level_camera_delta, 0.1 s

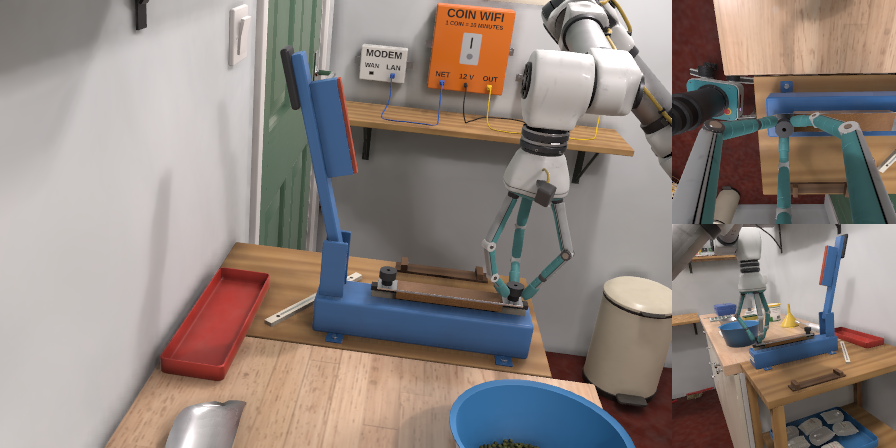R 289 450 888, 0 100 0, -79 1 62, 19, tips 0 -16 199, 14 8 199, -14 8 200. Camera 545, 3 39 92, 100 -8 0

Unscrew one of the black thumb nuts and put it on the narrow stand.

R500500500500421500485t500507498i492495497m510495497
